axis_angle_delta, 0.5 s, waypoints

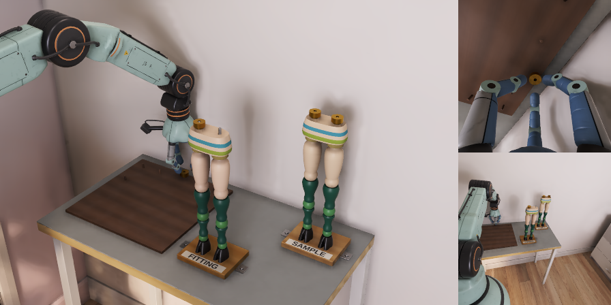R 658 -43 788, 6 1 -100, 98 16 6, 32, tips 0 -24 147, 20 12 146, -21 12 147. Camera -302 -1070 1620, 65 58 -50, 66 -75 -1

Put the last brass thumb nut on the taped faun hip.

position: 0.1 0.1 -2.4; rotation: 0.22 -0.81 0.54 0.7; gripper: 3.2; thumb: 0.0 0.0 0.0; index: 0.0 -0.1 0.0; middle: -0.1 0.0 0.0
